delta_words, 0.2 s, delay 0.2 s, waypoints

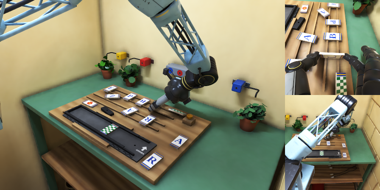R 78 454 823, -52 73 45, 65 -1 76, 70, tips 0 -50 176, 30 96 175, 0 44 178, -30 99 175. Camera 1330, 0 45 89, 100 -1 0

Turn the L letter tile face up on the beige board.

R left 2 up 1 away 2 tipnear 8 tipright 9 close 15t500506499i500499501m500491498r500498500
